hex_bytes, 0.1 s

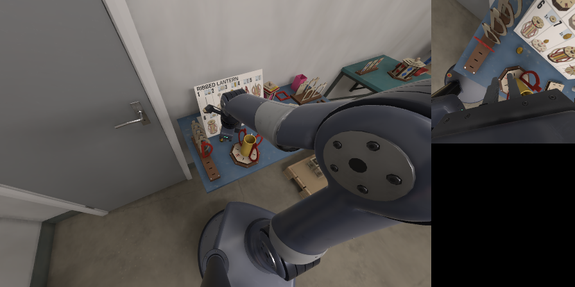R 44 502 375, -5 98 19, 22 -18 96, 21. Base. Camera 717, 0 83 56, 100 0 0

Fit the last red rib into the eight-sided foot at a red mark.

92580681D88D7E161BD03800800800
